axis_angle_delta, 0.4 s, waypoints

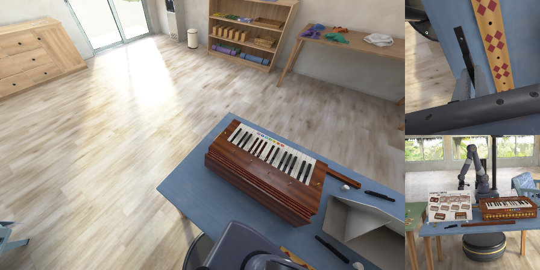R 141 -262 121, 0 -1 -100, 100 2 0, 10. Base. Camera 0 198 775, 50 38 -78, 61 -79 0

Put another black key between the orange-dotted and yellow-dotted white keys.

position: 4.5 5.0 8.4; rotation: 0.00 0.01 1.00 18.7; gripper: 0.0
base: 0.0 0.0 0.0
